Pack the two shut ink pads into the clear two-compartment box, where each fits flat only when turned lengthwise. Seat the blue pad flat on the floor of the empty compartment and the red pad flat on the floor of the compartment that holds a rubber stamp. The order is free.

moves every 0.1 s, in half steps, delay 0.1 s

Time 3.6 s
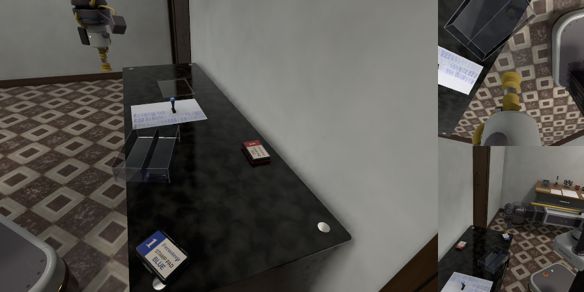C535 R434542386500600500458500409040e412496373

hold
R501504496
R506508489
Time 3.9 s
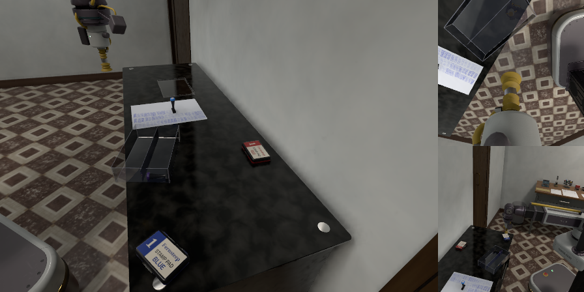C535 R434542386500600500458500409040e412496373

R516520475
R524536457
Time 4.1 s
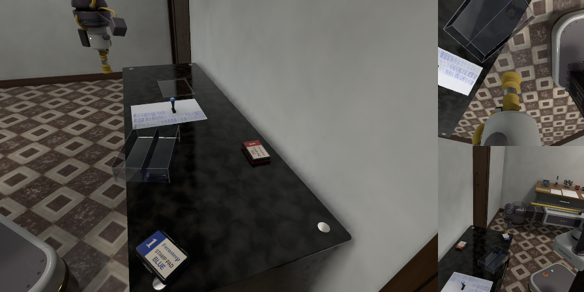C535 R435544384500600500458500409040e413497371

R535552436
R542562423
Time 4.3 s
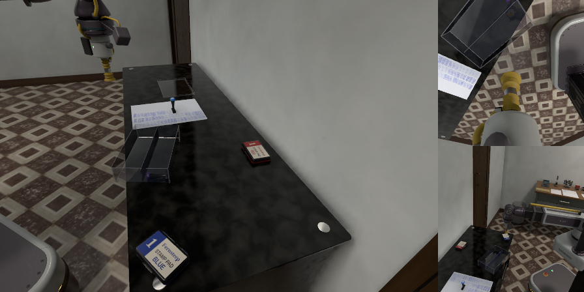C535 R438549378500600500458500409040e416501366

R547568414
R548570411500502500500
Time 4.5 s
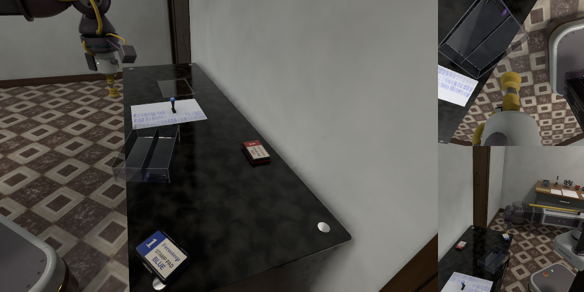C535 R443556369500600500458500409040e420507359

R548570411
R550570411
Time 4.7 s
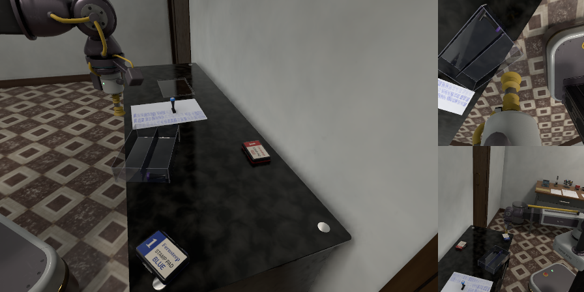C535 R447563361500600501457500410040e424513352

R548570411
R549570413
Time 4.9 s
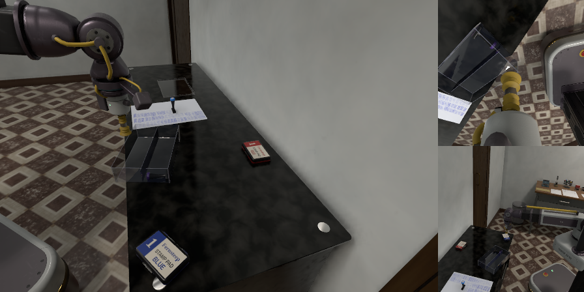C535 R452570352500600501457500410040e429519345

R548572411
R550570411
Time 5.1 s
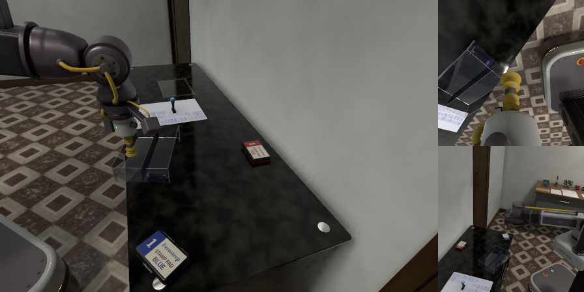C535 R457577343500600501457500410040e433525337

R548570411
R549570413498502498500
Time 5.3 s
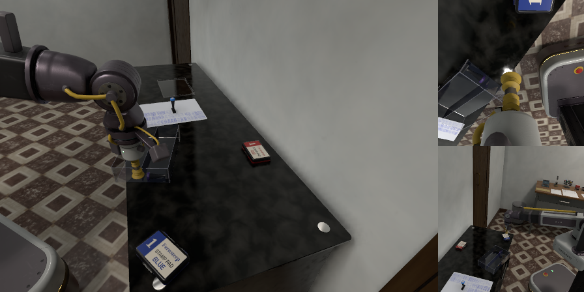C535 R462584334500600501457500410040e438531330

R549572413
R546570418500502500500
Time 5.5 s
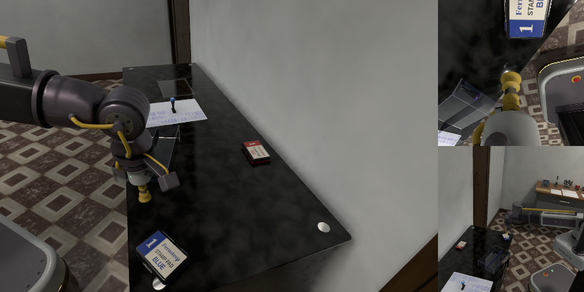C535 R467592325500600500456500410040e443537323

R540566429
R531556447
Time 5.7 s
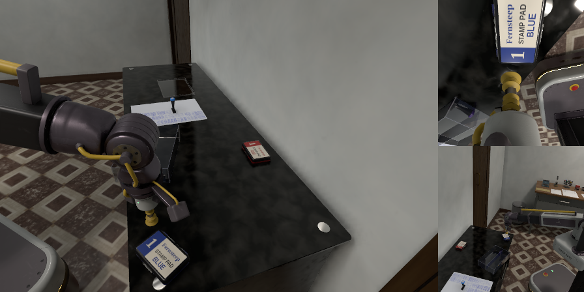C535 R471598318500600501456500410040e447543317

R518542466
R509526484
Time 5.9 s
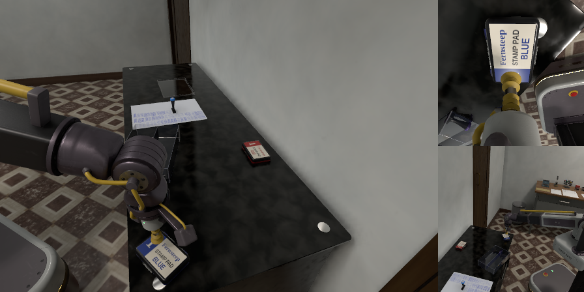C535 R473603314500600501456500410040e449547313

R503512493
R500504498
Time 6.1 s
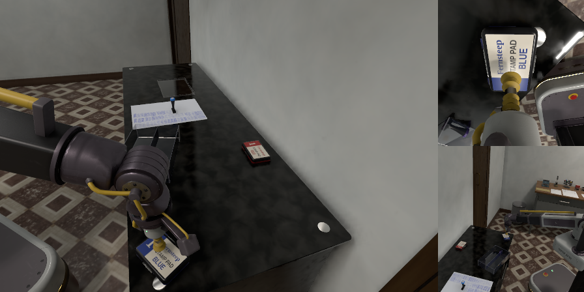C535 R474605313500600500456500410040e450549313

hold
hold
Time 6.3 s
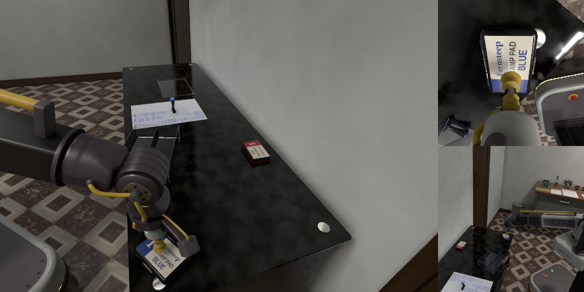C535 R473605313500600500456500410040e450549313

R500500502
R500504502
R501510504
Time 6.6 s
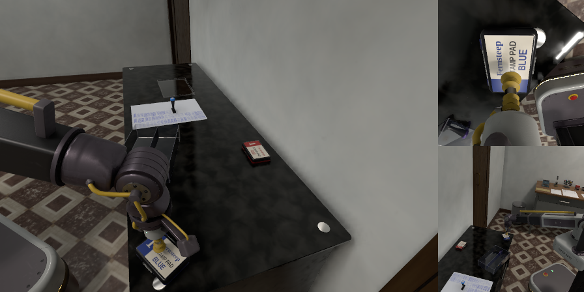C535 R473605313500600500456500410040e450549313

R501520504
R503526504
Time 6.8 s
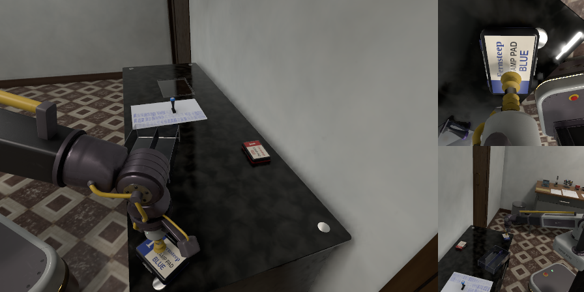C535 R473607314500600500456500410040e450550313

R502528502
R500524500500500500460
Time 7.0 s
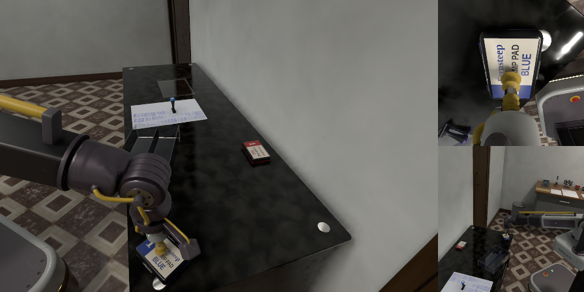C535 R474610314500600500456500410040e450553313

R498516500
R500508500
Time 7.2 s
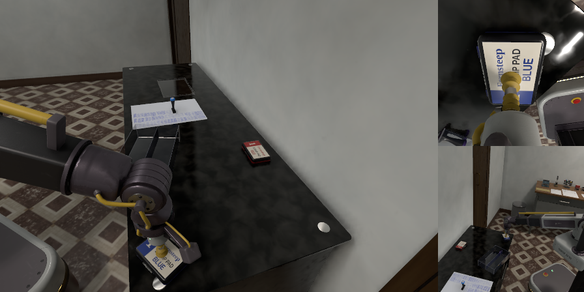C535 R474612314500600500456500410040e450554313

hold
hold
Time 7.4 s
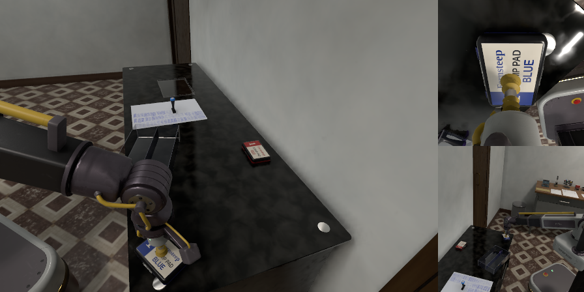C535 R474612314500600500456500410000e450555313

hold
hold
R500490500
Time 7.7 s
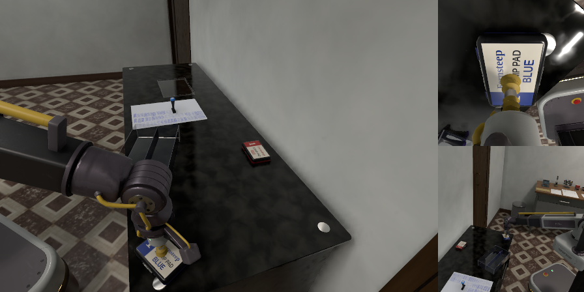C535 R474612314500600500456500410000e450555313

R497474507500502500500
R490444522500508500500
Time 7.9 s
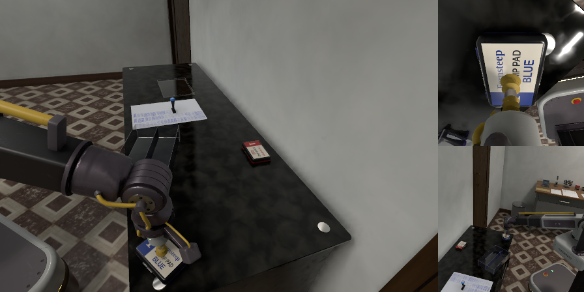C535 R474610314500600500455500411000e450553314

R480422545500514500500
R467416573500522500500
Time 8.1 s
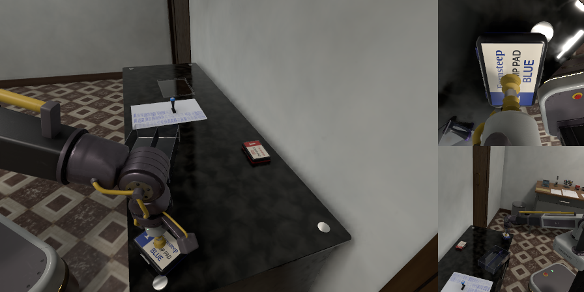C535 R472602318500600500451500413000e448546317

R457428598500528500500
R452454613500534498500
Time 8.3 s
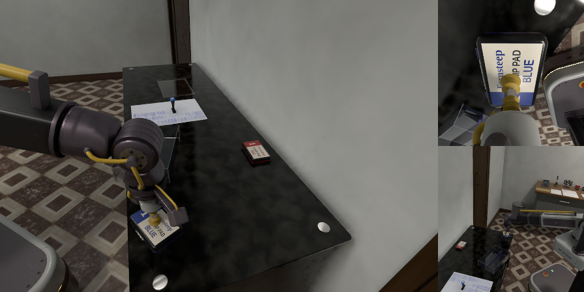C535 R468595328500600500443500418000e444540325

R449478620501536496500
R448492622502536491500
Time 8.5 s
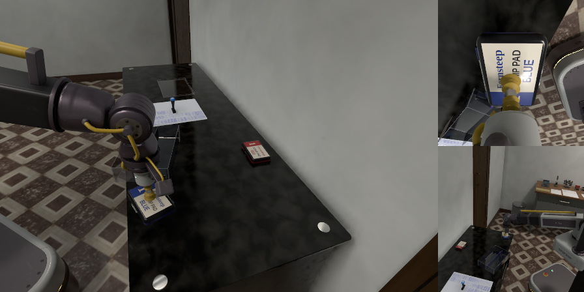C535 R463592339501600499434500425000e439537335

R448498622504536489500
R447500620505536485500
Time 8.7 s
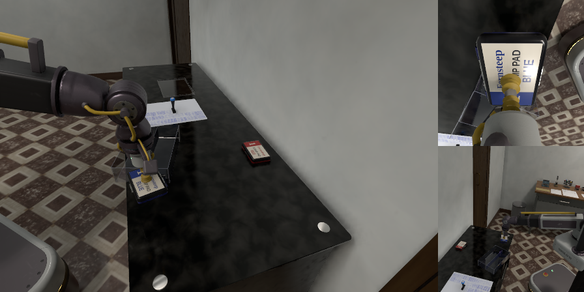C535 R458592352505600500425504434000e432537345

R448500622505538483500
R447498620507536482500
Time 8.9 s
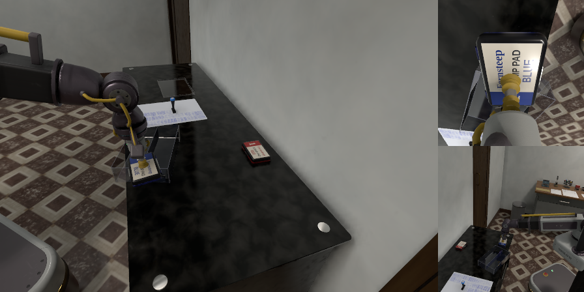C535 R453592364511599500418509444000e425537355

R448500622509536482500
R449500618509534482500
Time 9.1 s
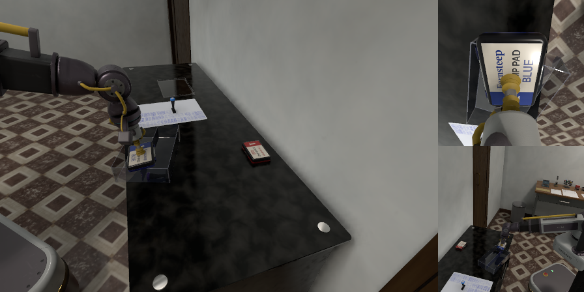C535 R448592376517599501412516455000e418537365

R453500609509532484500
R463500586510526486500
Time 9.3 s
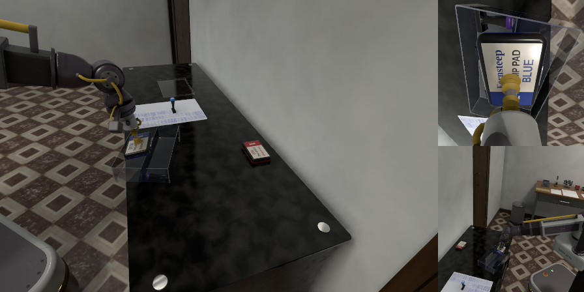C535 R443592387523597501409522465000e411538374

R473500562508520490500
R484506536
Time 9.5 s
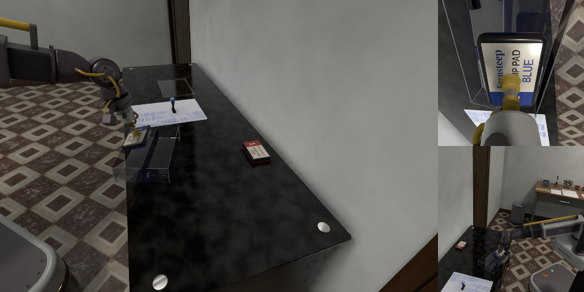C535 R440592394527596502407527473000e407538379

R493510516502504498500
hold
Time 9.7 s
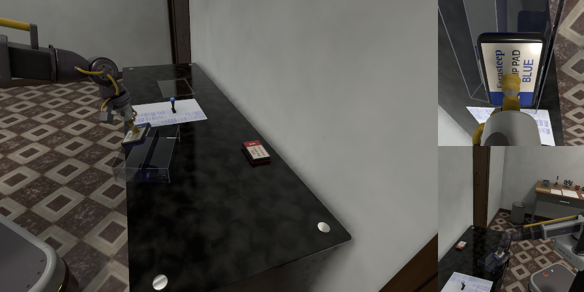C535 R439593396528596502407527475000e406539381

R500502500
hold
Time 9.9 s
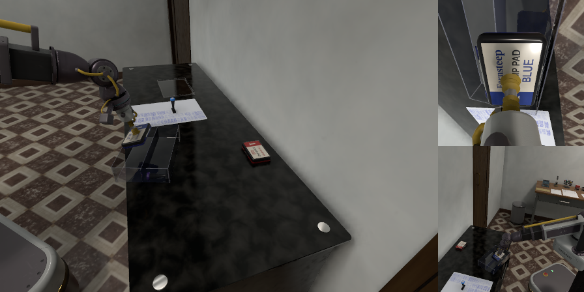C535 R439593396528596502407528475000e406539381

hold
R500504500
R500516500e500516500
R500530500e500530500
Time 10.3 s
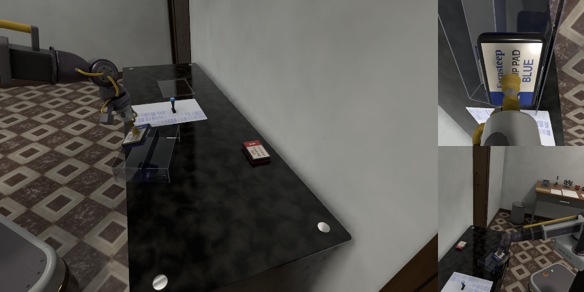C535 R439594396528596502407528475000e406541381

R500534500e500536500
R500524500
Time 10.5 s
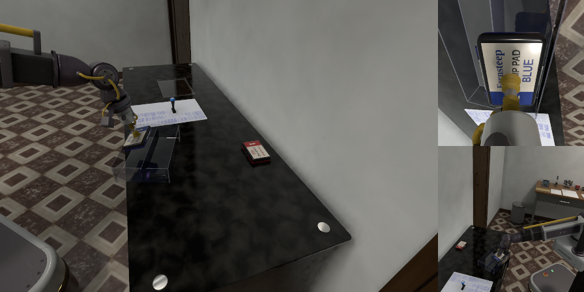C535 R439597396528596502407528475000e406544381

hold
hold
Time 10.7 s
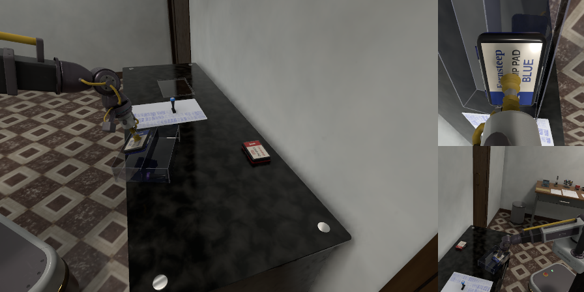C535 R439600396528596502407528475000e406546381

hold
hold
